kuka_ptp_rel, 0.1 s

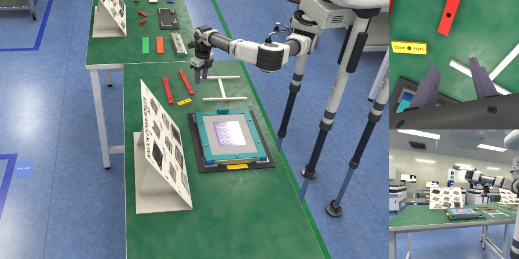R joints -45 103 95 118 81 80 -17, 657 -103 901, 0 0 -100, -82 -58 0, 42. Torso joints 630. Base. Camera 1148 1335 1905, -24 -72 -65, -96 28 5

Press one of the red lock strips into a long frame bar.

PTP_REL {A1 2.80, A2 -0.28, A3 0.13, A4 -1.72, A5 0.23, A6 0.29, A7 2.84}
